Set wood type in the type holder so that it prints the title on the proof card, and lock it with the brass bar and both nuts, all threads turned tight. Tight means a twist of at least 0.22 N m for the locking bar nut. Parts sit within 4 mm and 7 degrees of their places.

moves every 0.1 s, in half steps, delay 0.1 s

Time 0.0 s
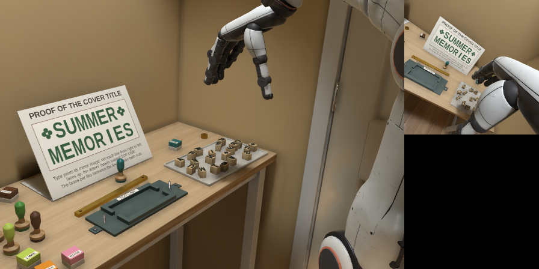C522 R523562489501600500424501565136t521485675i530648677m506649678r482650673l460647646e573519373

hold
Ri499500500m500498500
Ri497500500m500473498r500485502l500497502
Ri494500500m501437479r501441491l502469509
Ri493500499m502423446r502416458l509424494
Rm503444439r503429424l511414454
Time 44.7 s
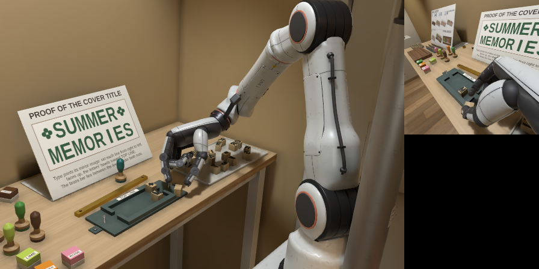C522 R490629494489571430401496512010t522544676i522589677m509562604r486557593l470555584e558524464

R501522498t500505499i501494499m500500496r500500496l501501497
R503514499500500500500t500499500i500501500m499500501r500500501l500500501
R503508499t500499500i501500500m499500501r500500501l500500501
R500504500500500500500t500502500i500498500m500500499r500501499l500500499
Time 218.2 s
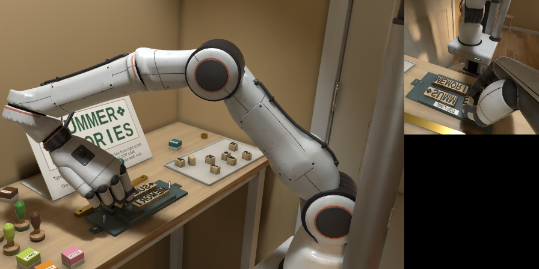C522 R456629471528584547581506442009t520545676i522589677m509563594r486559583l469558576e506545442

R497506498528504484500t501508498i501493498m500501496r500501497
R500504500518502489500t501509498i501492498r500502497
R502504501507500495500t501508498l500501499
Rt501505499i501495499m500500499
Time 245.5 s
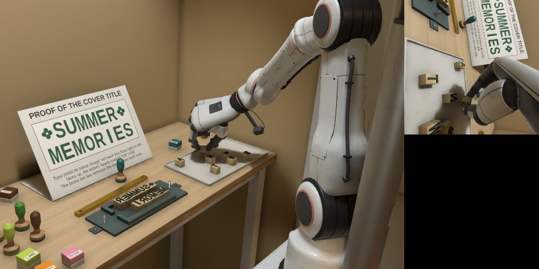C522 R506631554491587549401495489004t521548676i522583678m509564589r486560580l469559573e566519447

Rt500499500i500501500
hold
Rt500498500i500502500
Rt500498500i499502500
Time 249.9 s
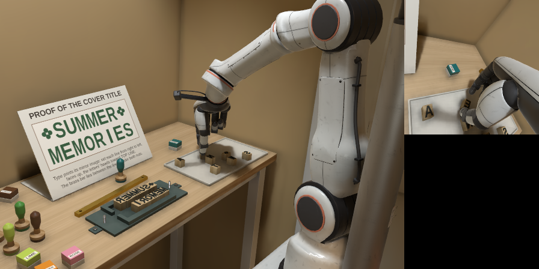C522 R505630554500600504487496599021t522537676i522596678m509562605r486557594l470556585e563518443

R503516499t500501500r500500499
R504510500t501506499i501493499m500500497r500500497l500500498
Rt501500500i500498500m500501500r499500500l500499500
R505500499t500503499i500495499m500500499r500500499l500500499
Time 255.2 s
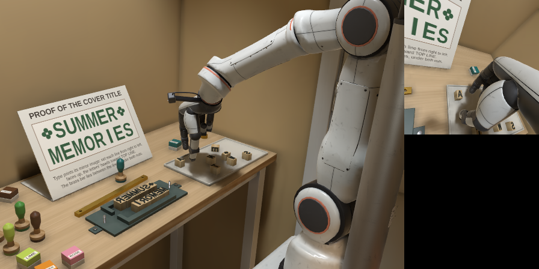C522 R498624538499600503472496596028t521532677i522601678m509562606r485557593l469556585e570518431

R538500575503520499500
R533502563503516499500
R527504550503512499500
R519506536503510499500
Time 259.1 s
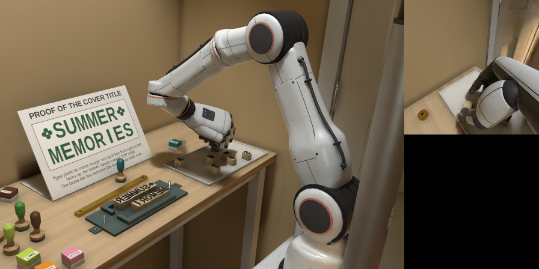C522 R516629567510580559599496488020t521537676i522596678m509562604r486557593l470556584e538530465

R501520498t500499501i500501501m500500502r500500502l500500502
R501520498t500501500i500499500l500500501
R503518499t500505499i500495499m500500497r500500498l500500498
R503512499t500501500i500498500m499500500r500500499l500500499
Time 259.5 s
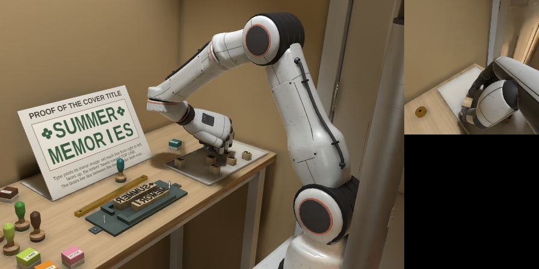C522 R516634567510580559599496488018t521539676i522595678m509562605r486557594l470556585e536531466

R501506498t500504499i500496499m500500498r500500498l500500498
R501504498t500497501i499502501m500500502r500500502l500500501
Rt500502501i500497501
R502502501502500501500i500497501
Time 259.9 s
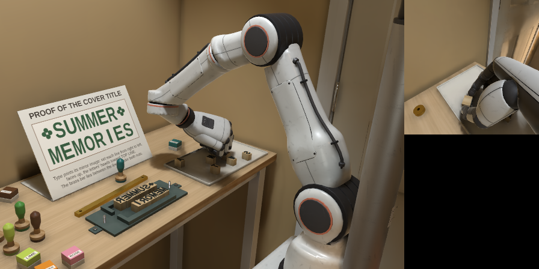C522 R516635567510580559599496488014t522542676i522593678m509562604r486557593l470556584e536531467

Rt499503501i500494500
Rt499504500i500493499
R503504499t499505500i500496500
Rt500504499i501495499r500500499
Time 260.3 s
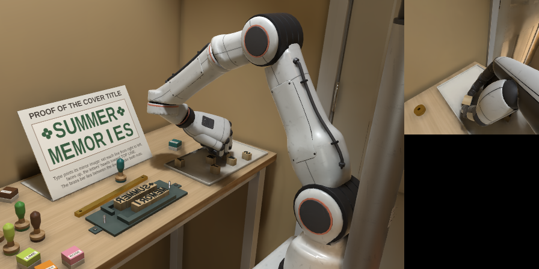C522 R516635567510580559599497488010t522544677i522588679m509562605r486557594l469556584e536531466

Rt500507498i501492498m500500496r500500496l501500497
Rt500509497i501490497l501501496
Ri501491497m500500495r500500496
Rt500511497i502490497m500500495r500500496l501501496
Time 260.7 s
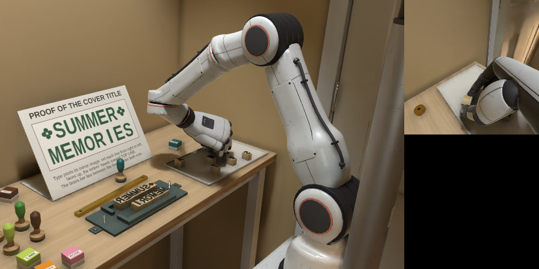C522 R516635567509580560599497488009t522544677i522587678m509562602r486557591l470556581e536531466

Rr500500496
Rm500500496r500501496l501501497
Rm500500496r500501496l500501497
Rt500508498i501493498m500500497r500500498l500500498
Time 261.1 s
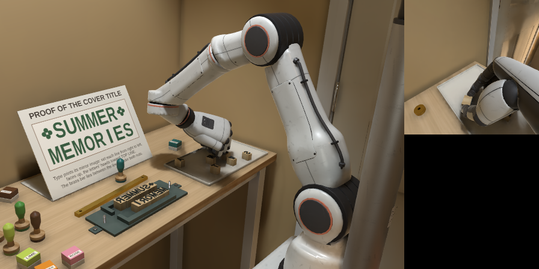C522 R516635567509580560599497488009t522544677i523586678m509562597r486557586l470557577e536531466

Rt500502500i500498500m500500501r500499501l500499501
Rt500499500i500501500m500500503r500499503
Rt500498500i500501500r500500502
Rt500497500i500501500
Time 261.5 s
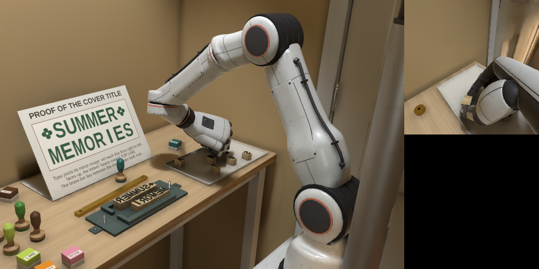C522 R516635567509580560599497488010t522544677i522588679m509562596r486556586l470557577e536531466

Rt500497500i500502500
Rt500497500
Rt499496500
hold
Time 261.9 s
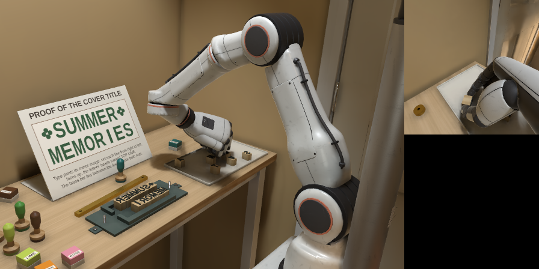C522 R516635567510580560599497488012t523543676i523590679m509563598r486557587l470557578e536531466

R502504501t499496501
R502506501t499500501i500495500m499499508r499501507l500499507
Rt499502501i500493500
Rt499503501i500493500
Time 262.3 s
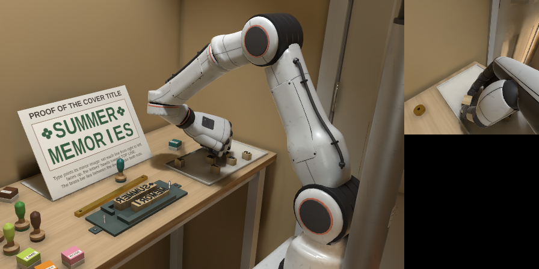C522 R516635567510580560599497488010t523543676i522588679m509561604r486557592l469556583e536531467

Rt499501500i500496499
Rt499504499i501493497m500500497r500500498l501500498
Rt499507498i501490496m500499495r500500496l501501496
Rt499507498m500500495r500500496
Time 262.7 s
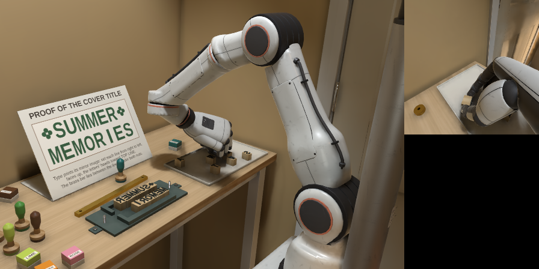C522 R516635567509580560599497489009t523544677i522586678m509562603r486557592l470556583e536531466

Rt499509498i501489497m500500495r500500496l501501496
Rm500500495r500500496l501501497
hold
Rm500500496r500501496l500501497
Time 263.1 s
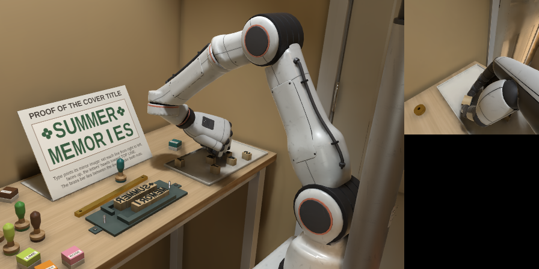C522 R516635567509580560599497489009t523544676i522586678m509562598r486557587l470557579e536531466

Rm500500496r500501496l500501497
hold
Rm500500496r500501496l500501497
hold
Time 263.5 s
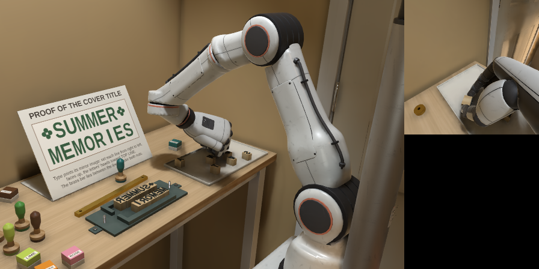C522 R516635567509580560599497489009t523544676i522586678m509562594r486558583l469559575e536531466

R503502502m500501497r500501497l500501497
R503496502m500502498r500502498
R502482501
R503470499t500508498i502492498m500501499r499502499
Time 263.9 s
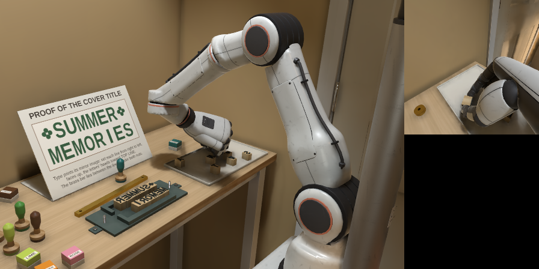C522 R516635567510580560599497488010t522543677i522586678m509564590r486560580l469560572e536531466

R501462498t500505499i501495499r499501500l501499501
R499464497m500499503r500500503l501499503
R497470489493504501500m500499504r500499504l501498504
R496480479483508502500m500499505r500499504
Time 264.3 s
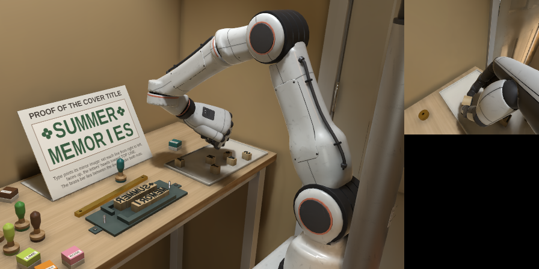C522 R516627567510580559599496488011t521543677i522586679m509563591r486560581l469559574e538529464

R491488467473512503500t500506498
R486494455464518507500t501507498i501493498m500500501
R485496450458520508500t501508498i501492498m500500499r500500499l501500499
R486498448456520509500t501509498i501491497m500501497r500501497l500501498
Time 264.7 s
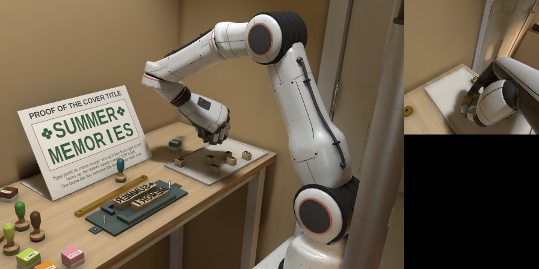C522 R513625558512592538597496478010t522543676i522586679m509563594r486559584l469558576e538530465

R487498446454520513500i501490497m500501496l500501497
R487500446454520515500t501510498r500501497
R489502447456520516500t501509498m500500498l500501498
R490502446456522516500m500500498r499501498
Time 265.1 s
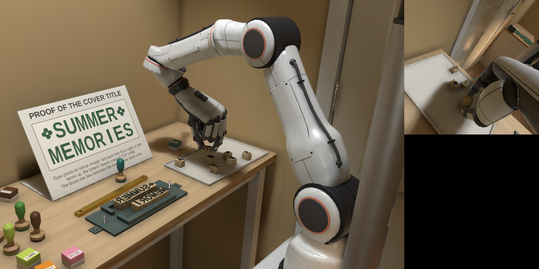C522 R510625544506600505593496465010t522543676i522586678m509564591r486560581l469559573e536533471

R491502444457522519500
R491502444459520520500
R492502445459520523500
R492504445459522523500
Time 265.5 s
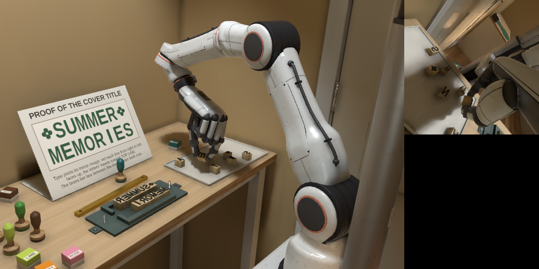C522 R506626529487595471586496449010t522543676i522586678m509564589r485561580l468560572e539536478

R493506443458522525500
R493508443460520526500
R495512449466518524500
R495516456472516521500
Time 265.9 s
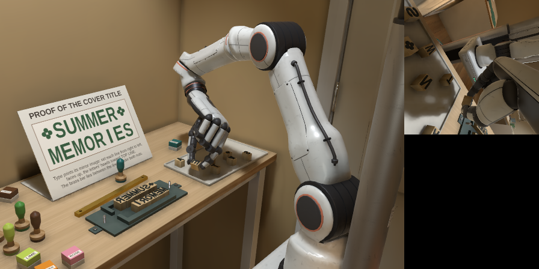C522 R502627516465579450578496438010t522543676i522586678m509564589r485561580l468560572e543537481

R497524468482512515500
R501530482490506510500
R502526492495502504500
R502516497
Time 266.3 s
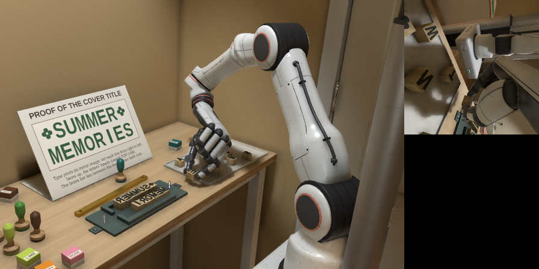C522 R501632511456571445575496434010t522543676i522586678m509564589r485561580l468560572e544538483

R502506497
Rt501507498i501494498
R503500499t501505499i501496499m500500502r500500501l501499502
Rm500499504r500499503l501499503
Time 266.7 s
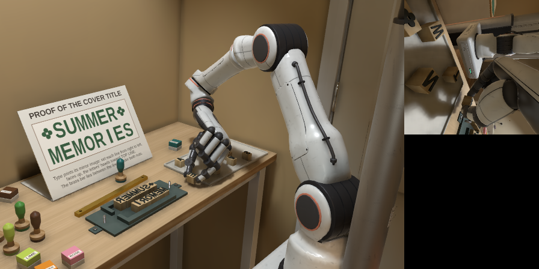C522 R501633511456571445575496434011t522543676i522586678m509564589r485561580l468559573e543538483

Ri500495499m500499505r500498504l501498504
Rm500499504r500499503l501499503
hold
R501500498
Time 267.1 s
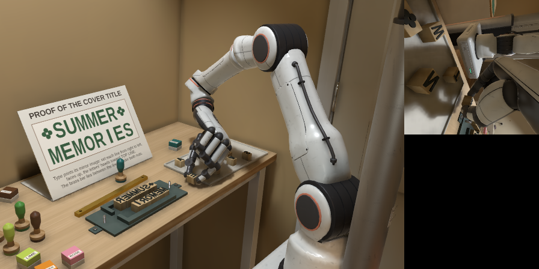C522 R501633511456571445575496434010t522543676i522587679m510562594r485559584l469558576e543538483

R499502497m499500502r500499501l501500501
R499506497
R499506497
R499506497499500502500
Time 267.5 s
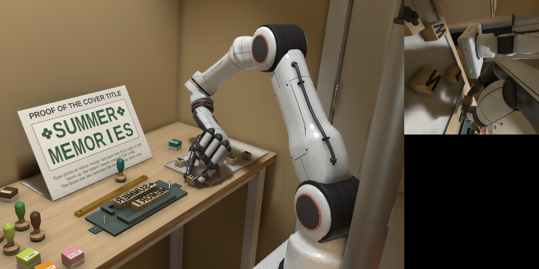C522 R501634511456571445575496434010t522543677i522587679m509562596r486559585l469557577e543538483

R502506497
R502504497
R501500498t500503499i500497499
Rt500501500i500499500
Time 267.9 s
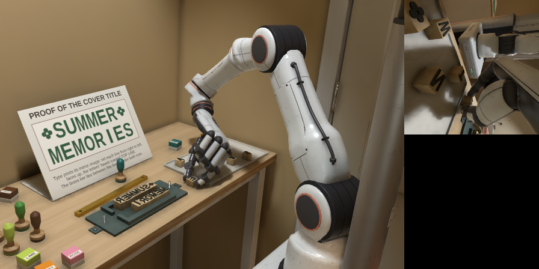C522 R501636511455571445575496434010t522543676i522587679m509562596r486559585l469557577e543539484

Rt500499500i500501500
Rt500498500i500502500
Rt500497500i500502500
Rt500497500i499503500
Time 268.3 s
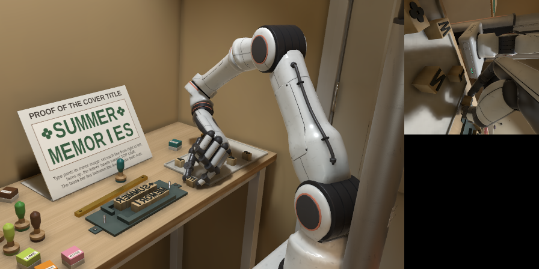C522 R501636511455571445575496434013t522541677i522589679m509562596r486559585l469557577e543539484

Rt500494500i499509500m500500503r500500503l500499502
Rt500496500i499507499m500499505
Rt500499500m500498505r500501504l500500504
Rm500499505r500500503l501500502
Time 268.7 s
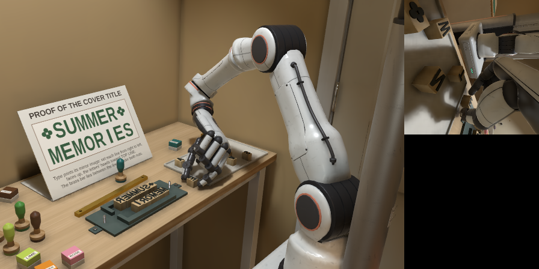C522 R501636511455571445575496434021t522536677i521596678m509561601r486559588l469557580e543539484

R501498498503500499500m500500503r500500503l501500502
R499498497507500495500m500501503r500500503l500500502
R499494495513500489500i500499500r500500502l500500502
R497490494520498481500r500499502
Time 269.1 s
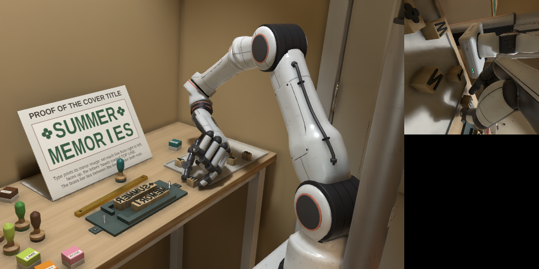C522 R501636511457574448575496434020t522538677i521597678m509561604r486559592l469557582e543538483

R496488491528498475500l501499501
R493488489536498470500r500499501l501499501
R493488489538498466500r500499501l501499501
R493490489538498466500
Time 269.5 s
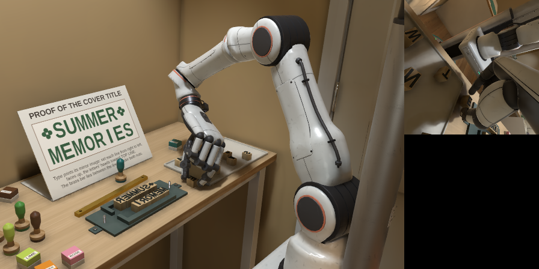C522 R500634510478593470575496434020t522538677i521596678m509562605r486557593l470556584e541532471

R493490489534498469500
R494492487530498471500
R494496490526500478500
R499498495517500487500
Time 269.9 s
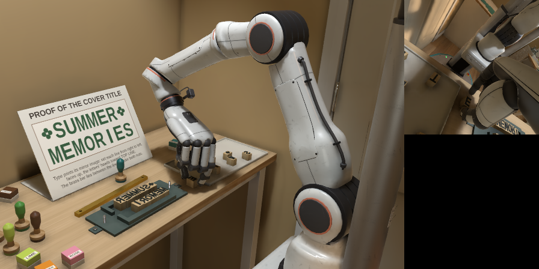C522 R499634509499600493575496434020t522538677i521596678m509562605r486557594l470555584e538529464

R499496497509500492500
hold
hold
hold
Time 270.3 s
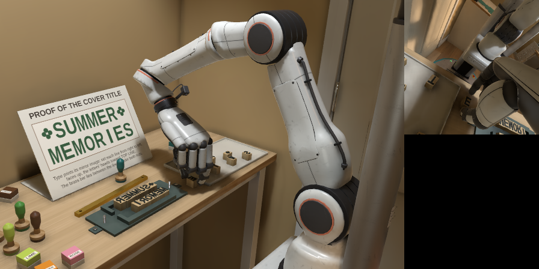C522 R499633509504600498575496434020t522538677i521596678m509562605r486557594l470555584e537529463

hold
hold
R503500499
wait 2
R503498499
hold
Rt500502500i500498500
R502500501498500499500t499503499i500497499r500500499
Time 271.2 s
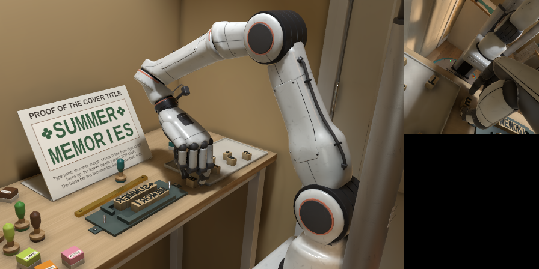C522 R500633509503600497575496434020t522538677i521596678m509562605r486557594l470555584e537529463

R500502500t500501500i500498500r500501500
R500506500498500499500t500502500i500498500r500500499
R500508500498500496500t500505499i500495499m500500497r500500497l500501498
R500506500t500499500i500499500m500500501r500499500l500500501
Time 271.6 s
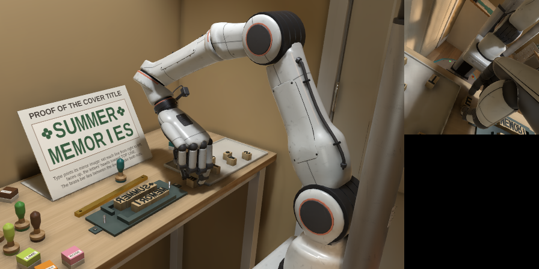C522 R499634509504600496575495434017t522540676i522594678m509562605r486557594l470555584e536530464

R500504500498498499500t500498500r500500501l500500501
hold
hold
Rt500501500i500498500
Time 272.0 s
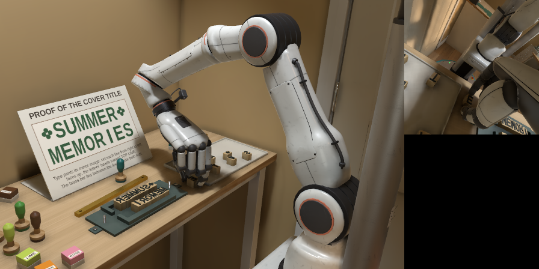C522 R499635509506600495575492434017t522539676i522593678m509561606r486557594l469556585e535531465

Rt500504500i500496500
Ri500495500
Rt500503500i500495500
Rt500503500i500495500
Ri500498500
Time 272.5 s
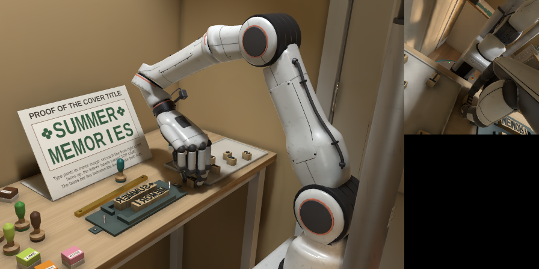C522 R499635509506600495575492434011t522543676i522589678m509561606r486557594l469556585e535531465

Rt500501500i500497499m500500499
Rt500504499i501494498m500500497r500500497l501500497
Rt500507498i501491497m500499495r500500496l501501496
Ri501493498r500500496
Rt501509498i501492498m500500495r500500496l501501496
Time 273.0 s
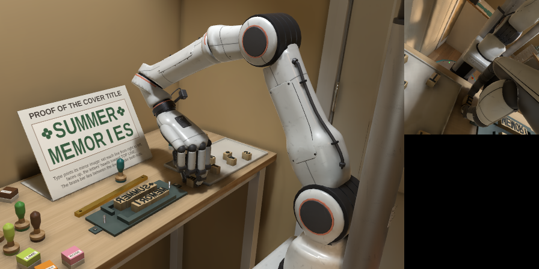C522 R499635509506600495575492434010t522543676i522586678m509562603r486557591l470556582e535531465

Rm500500495r500500496
Rr500501496l501501497
Rm500500496r500501496l500501497
R500488500m500500496r500501496l500501497
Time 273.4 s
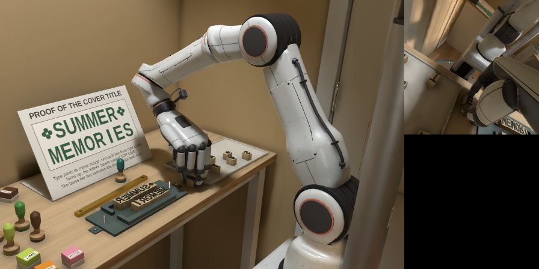C522 R499635509506600495575492434009t522544676i522586678m509561597r486557586l470557578e535531465

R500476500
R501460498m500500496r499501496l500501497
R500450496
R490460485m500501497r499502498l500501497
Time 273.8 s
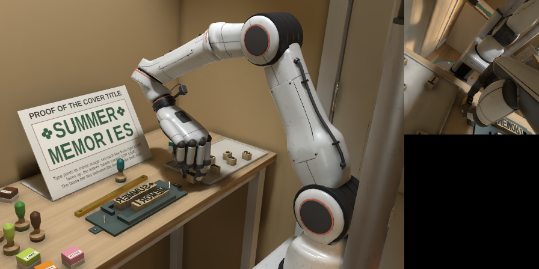C522 R499629509505600495575493434009t522544676i522586678m510562592r486558581l469559574e537530463

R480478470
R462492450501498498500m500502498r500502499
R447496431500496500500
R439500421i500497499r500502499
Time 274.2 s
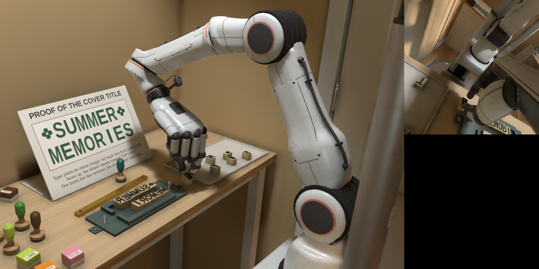C522 R494625503506600495575493435000t522550675i523580676m510563590r486560580l469559572e536529461

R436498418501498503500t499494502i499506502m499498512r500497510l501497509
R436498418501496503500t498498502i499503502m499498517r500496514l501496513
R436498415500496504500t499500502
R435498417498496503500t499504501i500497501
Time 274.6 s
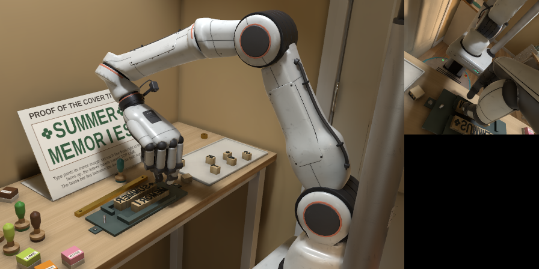C522 R480625486506600497577494437003t522548676i523583678m509561599r486557588l470556580e531529455

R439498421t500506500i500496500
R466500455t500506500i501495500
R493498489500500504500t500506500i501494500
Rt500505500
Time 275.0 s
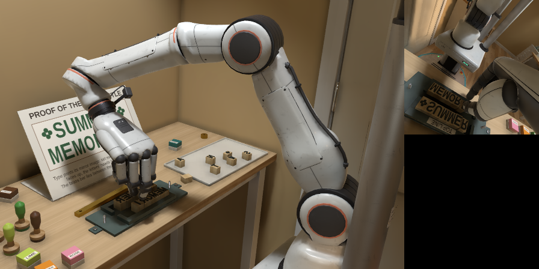C522 R467625471505600498579494439000t521555677i523578678m509562606r486557594l470555585e525531451

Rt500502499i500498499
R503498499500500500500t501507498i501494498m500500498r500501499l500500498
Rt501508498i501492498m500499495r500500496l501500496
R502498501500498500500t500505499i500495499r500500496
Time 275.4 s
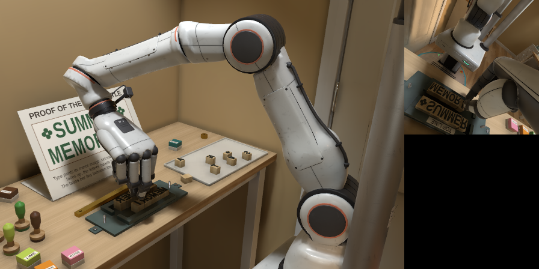C522 R467625471504600498579495439000t521558677i523576678m509562605r486557593l470555585e526531451

R504498505500488500500m500500495r500500496l501501496
R507500508503476499500i501495499m500500496r500501497
R512500516504454500500i501496499m500501497r500501497l500501498
R514498524505434499500m500501498r500501498l500501498
